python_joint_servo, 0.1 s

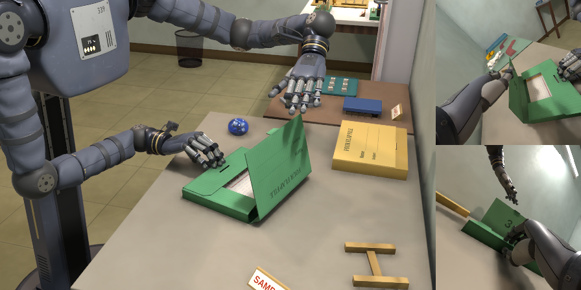R joints 5 3 -80 92 -86 -81 92, 376 98 783, 82 1 -57, 57 -4 82, 15, tips 15 37 122, 21 66 127, 4 68 126, -12 66 122, -27 58 109. L joints 51 45 -40 90 100 -77 -52, 545 184 932, 4 -20 -98, -15 97 -20, 7, tips 65 -95 80, 23 -79 105, 4 -154 102, -18 -145 97, -40 -123 85. Torso joints 654. Base. Camera 925 -851 1392, -44 78 -45, 87 50 0
right.servo_j([0.094, 0.045, -1.403, 1.606, -1.507, -1.418, 1.607])
right.gripper.move(0.015)
right.move_thumb(0.015, 0.037, 0.122)
right.move_index(0.021, 0.066, 0.127)
right.move_middle(0.004, 0.068, 0.126)
right.move_ring(-0.012, 0.066, 0.122)
right.move_little(-0.027, 0.058, 0.109)
left.servo_j([0.890, 0.793, -0.697, 1.563, 1.750, -1.338, -0.901])
left.gripper.move(0.007)
left.move_thumb(0.065, -0.095, 0.080)
left.move_index(0.023, -0.079, 0.105)
left.move_middle(0.004, -0.154, 0.102)
left.move_ring(-0.018, -0.145, 0.097)
left.move_little(-0.040, -0.123, 0.085)
torso.move(0.654)
base.move(0.000, 0.000, 0.000)

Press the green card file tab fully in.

right.servo_j([0.094, 0.047, -1.396, 1.591, -1.478, -1.405, 1.613])
right.gripper.move(0.000)
right.move_thumb(0.015, 0.037, 0.123)
right.move_index(0.021, 0.056, 0.124)
right.move_middle(0.004, 0.060, 0.125)
right.move_ring(-0.012, 0.064, 0.122)
right.move_little(-0.027, 0.057, 0.109)
left.servo_j([0.893, 0.787, -0.699, 1.551, 1.751, -1.341, -0.906])
left.gripper.move(0.006)
left.move_thumb(0.064, -0.095, 0.080)
left.move_middle(0.004, -0.153, 0.102)
left.move_ring(-0.018, -0.144, 0.098)
